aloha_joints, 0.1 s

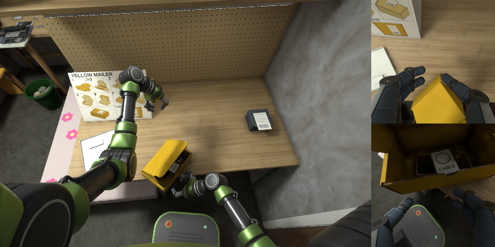R joints -30 -18 91 56 -69 32, 315 47 44, 38 49 -78, 80 -60 1, 75, tips 0 -46 146, 12 45 147, -12 45 147. L joints 4 25 80 41 -98 99, 631 187 227, 5 0 -100, 11 -99 0, 30, tips 0 24 145, 12 -23 147, -12 -23 147. Torso joints 784. Base. Camera 101 5 974, 51 4 -86, 7 -100 0
[0.068, 0.432, 1.394, 0.707, -1.705, 1.735, 0.24, 0.000, 0.024, 0.145, 0.012, -0.023, 0.147, -0.012, -0.023, 0.147, -0.515, -0.315, 1.584, 0.975, -1.206, 0.567, 0.59, 0.000, -0.046, 0.146, 0.012, 0.045, 0.147, -0.012, 0.045, 0.147, 0.784, 0.000, 0.000, 0.000]

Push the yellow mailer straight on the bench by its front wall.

[0.068, 0.430, 1.397, 0.707, -1.706, 1.736, 0.24, 0.000, 0.024, 0.145, 0.012, -0.023, 0.146, -0.012, -0.023, 0.146, -0.531, -0.303, 1.571, 0.980, -1.196, 0.570, 0.60, 0.000, -0.047, 0.146, 0.012, 0.046, 0.147, -0.012, 0.045, 0.147, 0.784, 0.000, 0.000, 0.000]
